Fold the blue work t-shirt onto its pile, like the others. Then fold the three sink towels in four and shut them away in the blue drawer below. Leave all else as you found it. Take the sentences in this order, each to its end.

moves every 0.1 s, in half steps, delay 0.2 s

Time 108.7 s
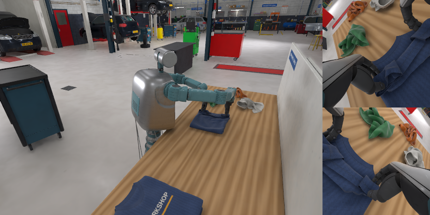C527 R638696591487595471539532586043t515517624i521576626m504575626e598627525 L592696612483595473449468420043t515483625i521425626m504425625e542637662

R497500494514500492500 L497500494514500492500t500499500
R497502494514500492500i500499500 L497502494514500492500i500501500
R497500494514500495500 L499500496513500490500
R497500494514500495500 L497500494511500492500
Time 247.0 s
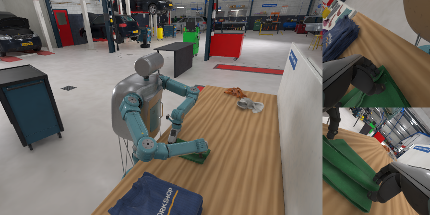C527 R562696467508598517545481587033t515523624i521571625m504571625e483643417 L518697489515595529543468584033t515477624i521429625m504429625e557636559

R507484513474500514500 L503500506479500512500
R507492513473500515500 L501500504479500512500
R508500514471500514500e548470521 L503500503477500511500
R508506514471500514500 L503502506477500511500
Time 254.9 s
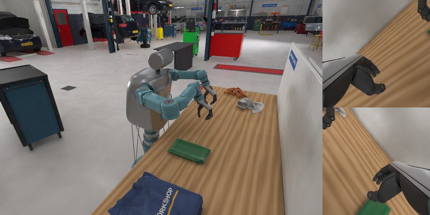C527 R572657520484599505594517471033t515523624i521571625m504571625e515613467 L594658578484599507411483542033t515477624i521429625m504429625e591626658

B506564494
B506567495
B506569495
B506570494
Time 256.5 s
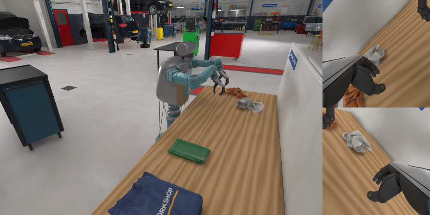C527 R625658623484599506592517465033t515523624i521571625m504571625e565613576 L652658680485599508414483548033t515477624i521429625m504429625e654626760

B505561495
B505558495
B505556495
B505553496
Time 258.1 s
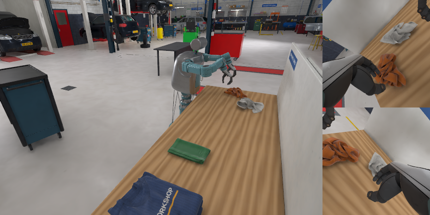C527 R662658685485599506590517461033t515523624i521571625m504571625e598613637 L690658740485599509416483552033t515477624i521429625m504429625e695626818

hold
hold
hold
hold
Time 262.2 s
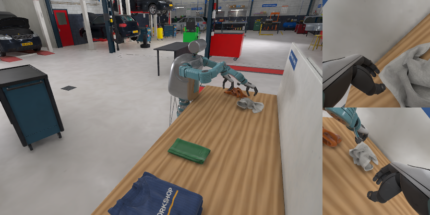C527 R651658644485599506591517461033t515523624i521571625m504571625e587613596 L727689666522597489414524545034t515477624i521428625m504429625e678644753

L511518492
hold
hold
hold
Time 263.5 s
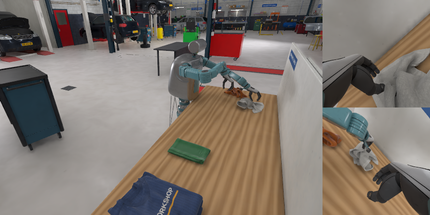C527 R651658644485599506591517461033t515523624i521571625m504571625e587613596 L727693651521597489414523544034t515477624i521428625m504429625e671643736

L495522483
L497512491
L500504497
hold
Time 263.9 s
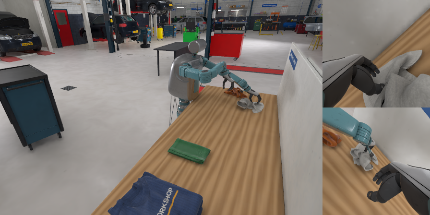C527 R651658644485599506591517461033t515523624i521571625m504571625e587613596 L725698647518598490413521545034t515477624i521428625m504429625e667644730

Lt500501500
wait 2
L500506500
L500512500
L500514500
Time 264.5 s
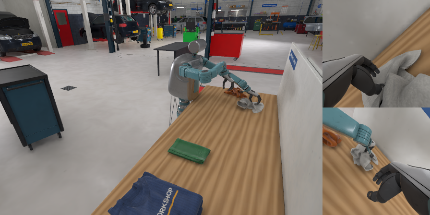C527 R651658644485599506591517461033t515523624i521571625m504571625e587613596 L726699647519598489413521545034t515478624i521428625m504429625e667644729

L500512500
L499504499
Lt500500501
L500500500
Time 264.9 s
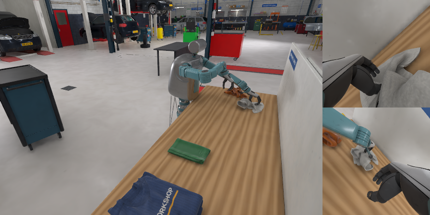C527 R651658644485599506591517461033t515523624i521571625m504571625e587613596 L726701647519598490413521545034t515478624i521428625m504429625e666645729

L500504500
hold
hold
hold
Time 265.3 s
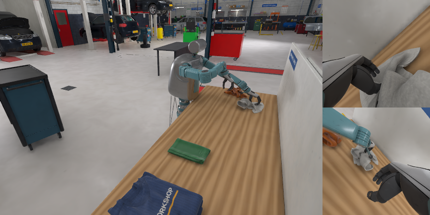C527 R650658644485599506591517461033t515523624i521571625m504571625e587613596 L726701647518598490413521545034t515477625i521428625m504429625e666645729

L496502501
L489502503t500500499
L479504507t500501499
L466504511
L459506512
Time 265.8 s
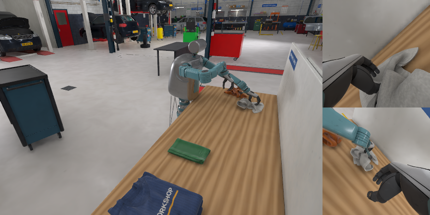C527 R651658644485599506591517461033t515523624i521571625m504571625e587613596 L723701647519598490414521545032t515476624i521428625m504429625e667646731

L457506513t500503500
L457508513
L457508513t500504501
L456510515t500505501
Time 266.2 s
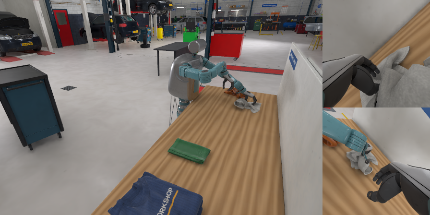C527 R650658644485599507591517461033t515523624i521571625m504571625e587613596 L714702650519598489414522545031t515475623i521428625m504429625e669650738

L455510513
L457510513t500507502
L462512512t500508502
L466512511t500510502
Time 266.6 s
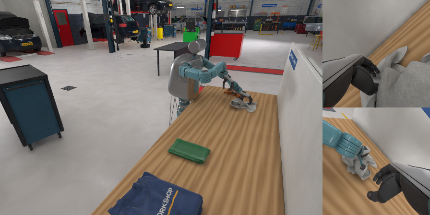C527 R650658644485599506591517461033t515523624i521571625m504571625e587613596 L705702653519598489414522545030t515473623i521428625m504429625e670653742

L472512508t500512502
L481512507t500513502
L490512504t500513502
Lt500514501
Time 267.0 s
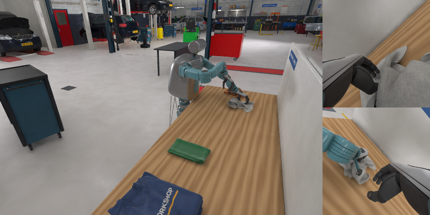C527 R650658644485599506591517461033t515523624i521571625m504571625e587613596 L700702654519598489414522545030t515473624i521428625m504429625e670654744

Lt500514501
Lt500515501
hold
R501502499 L499510501t500514501
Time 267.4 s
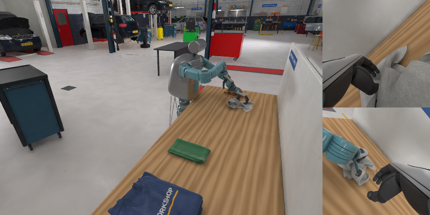C527 R650658644485599506591517461033t515523624i521571625m504571625e587613596 L700702654519598489413522545032t515476624i521428625m504429625e670654745

R504506493 L499492501
R509512486499502499500 L499470501t500513501
R513518479497504494500 L501448501501500501500
R515522475497504494500 L504432504503498503500t501501500
R515524472497504494500 L510432516506498509500t500492500e523460506
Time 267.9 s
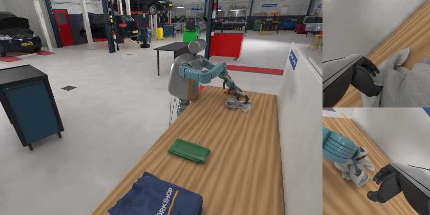C527 R652659642485599506590516460033t515523624i521571625m504571625e586614595 L699698655518598490413521545044t515488625i521428625m504429625e671652745

R516526471497504494500 L514440531507500513500t500489499e525460520
R517526472497504491500 L520448553508500514500e526466539
R516526473497504491500 L524454568510500516500
R515524475497504494500 L525464578508500514500
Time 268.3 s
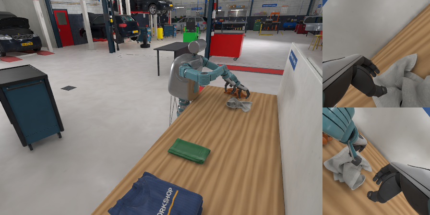C527 R655664636490599504590511457033t515523624i521571625m504571625e584617594 L701684660511599494412513546038t515481625i521428625m504429625e676645749

R515520478499504496500 L527476580508500511500t500499500
R510516482499504496500 L523486567507500510500
R507510487 L518490550504500507500
R503506494 L508496526
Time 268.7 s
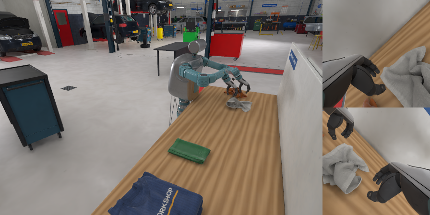C527 R659669631494600503589507454033t515523624i521571625m504571625e582620594 L706678676502600500411502546035t515478624i521428625m504429625e680641762

hold
hold
hold
hold
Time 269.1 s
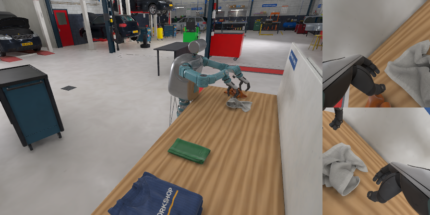C527 R659670630495600503589506454033t515523624i521571625m504571625e582621593 L708677681500600501411500546035t515478624i521428625m504429625e680641764

R514500497499504499500t500502500i500498500m500498500 L509502494500498500500t500497500i500503500m500502500
R531502495499510499500t500506499i500497500 L517506486t500496500m500501500
R547506494499518499500t500501500i500499500 L524512479500496500500t501486497i500509498m500504499
R557510493497522497500t500506499i500497500m500498500 L530516476499494499500t500499500i500501500m500501500
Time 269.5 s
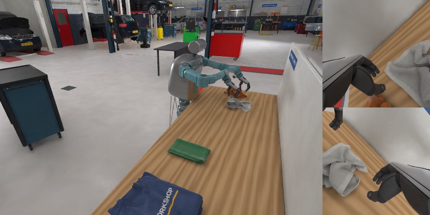C527 R661670630496600502588505452032t515524624i521570625m504570625e585621595 L709677680500600501411500545032t515477624i521430625m504430625e680641763

R561516491497524497500t501514497i500491498m500495499e552502531 L532518475499494499500t501490498i500507499m500504499e496496470
R558520491497524497500t500501500i500499500m500499500 L530520476499494499500t499506502i500497501m500499501
R554522492496522496500t500495501i500503500m500501500 L526520478499494499500
R547528494497522497500i500506501 L523526481499494499500
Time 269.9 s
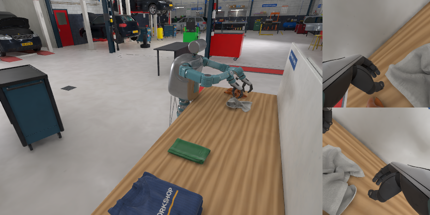C527 R673673628497600502579503439017t516533623i521564624m504567625e595622601 L715680675500600500409500542020t516469623i521435625m504433625e679641757

R544532494497524497500 L520526483t500503500
R543534495497524497500 L517526486499496499500i500499500
R538534496496524496500 L514528489499494499500
R534538495496524496500 L513530490
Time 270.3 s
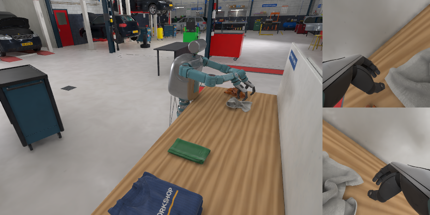C527 R683679626499600500567501426028t515525624i521569625m504568625e604626609 L720686671501600500408501539028t515475625i521432625m504431625e677642751

R530544496497522497500 L510534490501496499500
R528550498499522499500 L509536492
R523554498500520500500 L507536496500496500500
R517554497500518500500e522524537 L506534497
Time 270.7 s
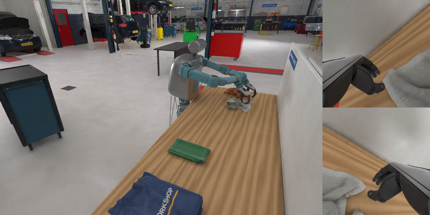C527 R690688625500600498554498416029t515525624i521569625m504569625e611631617 L722692669501600500406501535029t515475624i521431625m504431625e675645747

R511546500499514499500e516518531 L503528497
R508534500499510499500 L501520499
R504516499 L500510500
R500506500
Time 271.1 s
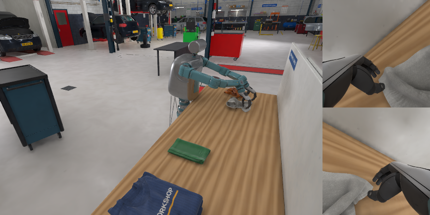C527 R694698625500600498543498410029t515525624i521569625m504569625e615636625 L723699668501600500406501534029t515475624i521431625m504431625e674647746

hold
L500498500500498500500
hold
hold
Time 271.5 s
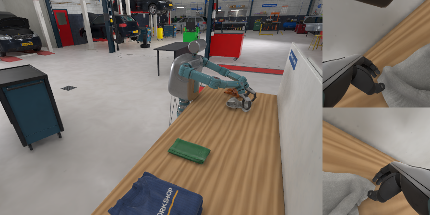C527 R694700625500600498542498409029t515525624i521569625m504569625e615636625 L723700668501600500406501534029t515475624i521431625m504431625e674647746

R501504499 L500504500
R501510499501500499500 L500510500
R501516499 L500514500
R503516497 L500512500499500499500
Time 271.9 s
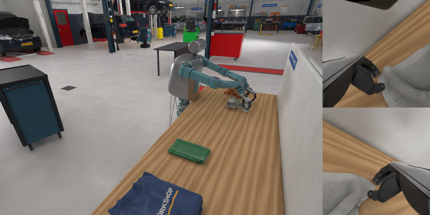C527 R694701625501600498542498409029t515525624i521569625m504569625e615637625 L723701668501600500406501533029t515475624i521431625m504431625e674648745

R504516499 L500510500
R501512499 L501512501
R501510499 L500510500
hold
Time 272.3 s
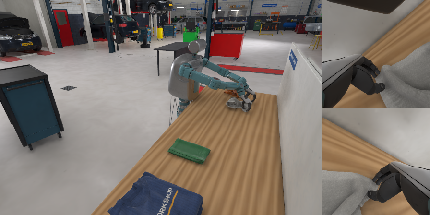C527 R695704625501600498542498409029t515525624i521569625m504569625e616638626 L723703668502600499406502533029t515475624i521431625m504431625e673649745

R500504500 L500502500
L501504499
R500506500
Ri500500501 L500504500
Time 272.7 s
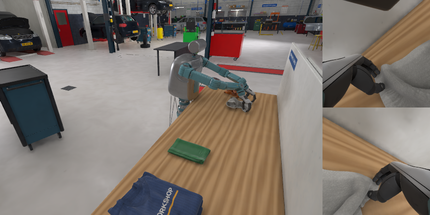C527 R695704624501600498542498409029t515525624i521569625m504568625e616639627 L723704668502600499406502533029t515475624i521431625m504431625e673649745

Rm500501501
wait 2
Rt501500501
hold
Rt500502500i500495499m500497500 Lt500498501i500502501m500503500
Rt500506500i500493500m500495500 L500504500t500496500i500504500m500505500
Rm500494500 L500506500t500495500i500505500m500505500
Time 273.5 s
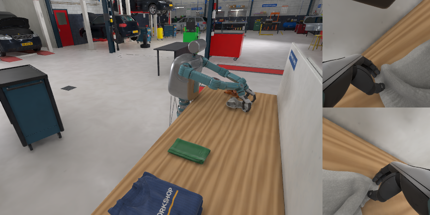C527 R695704625501600498542498409028t515525625i521568626m504568626e616639627 L723704668502600499406502533028t515475624i521432625m504431626e673649745

Ri500495500m500495500 Lt500494500i500507500m500506500
Rt500505500i500493500m500495500 Lm500506500
Rt500506500i500493500m500494500 Lt501495500i500506500m500506500
Rt500506500i500493500m500494500 Lt501494500i500507500m500506500
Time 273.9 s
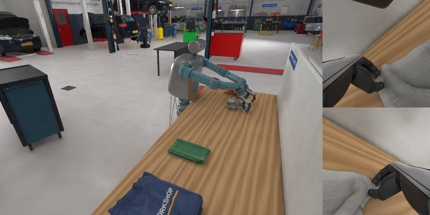C527 R695704625501600498542498409017t515529625i521561626m504562626e616639627 L723704668502600499406502533018t514471625i521438626m504438626e673649745

R499508499t500507499i500492499m500494499 Lt501494500i500507500m500506500
Rt500507499i500492499m500494499 Lt500494500i500507500m500506500
Rt500507500i500493499m500494500 Lt500493499i500507499m500506499
R499506499t500502499i500493498m500495500 Lt500493499i500508498m500506499
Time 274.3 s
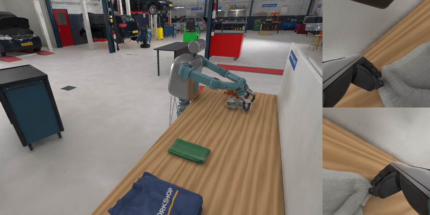C527 R695704625501600498542498409006t515534625i521553626m504556625e616639627 L723704668502600499406502533006t515466625i521445626m504445626e673649745

Rm500495500 Lt500492499m500506499
Ri500497499m500494499 Lt500498500m500505500
Rt501511497i499494498m500497498 Lt501489497i499506498m500502499
R499508501t502526491i498486494m500494496 Lt503474490i498515494m500507496
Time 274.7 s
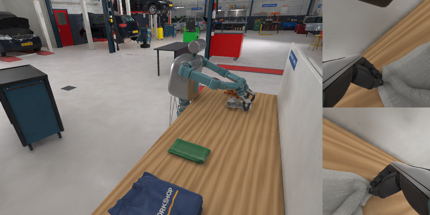C527 R695704624501600498542498409003t515533625i522550626m504551626e616639627 L723704668502600499406502533000t515464626i521450625m504451626e673649745

Rt504538483i497477488m501490493 Lt505462481i497524488m501511493
Rt505541479i496474486m501488493 Lt505464479i497525486m501511493
Lt507466480
R500508500 L499506501
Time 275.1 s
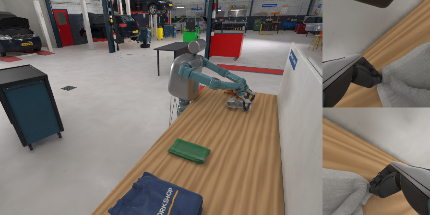C527 R695704625501600498542498409000t515536625i522550626m506550625e616639627 L723704668502600499406502533000t513454623i521453625m504453624e673649745

Lt507469482
R499508501
Rt506530483 L499506501m501511494
hold
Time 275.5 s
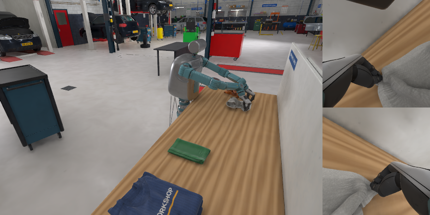C527 R695704625501600498542498409000t514545622i521547625m506548624e616639627 L723704668502600499406502533000t513453622i521454624m505453624e673649745

R499506501 L499506501
Lt507469482
R497506503 L497506503m502511494
hold
R499508501 L499508501
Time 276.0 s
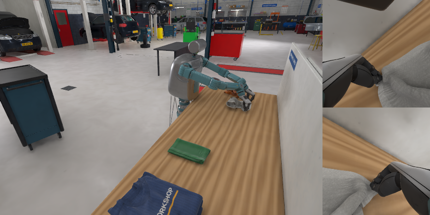C527 R695704625501600498542498409000t514545622i521547625m506548624e615639627 L723704668502600499406502533000t513452622i521454624m503453624e673650746

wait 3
R499506501 L499506501
hold
hold
R497498500500494500500 L500498503500502500500
R497490497500488500500 L499490504499502499500
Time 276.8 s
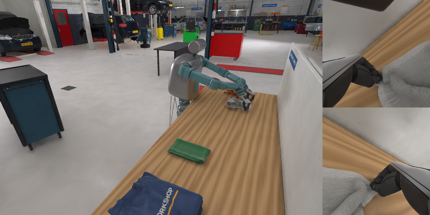C527 R695704625501600498542498409000t514545622i521547625m506548624e615639627 L723704668502600499406502533000t513453622i521454624m504453624e673650746

R497476494497480500500 L498476507499504496500
R494464494494474497500 L497466508499506496500
R493460493496472496500 L497460511499506496500m501512493
R496460493496472496500 L497462508497506494500
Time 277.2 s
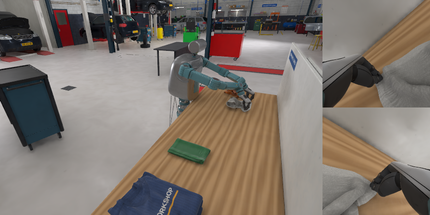C527 R694700624503600496553495416000t514545622i521547625m506548624e612637620 L722700670504600498407505536000t513453622i521454624m504453624e674649750

R496464493496472499500 L498464510497506494500
R497468494496476499500i497478487 L497468508499506496500t502503501i500498500m500498500
R496476496497482497500 L497476506
R497482497499486499500t505524488i498483491m499493496 L500484503499502499500t503492497i499505497m500501498
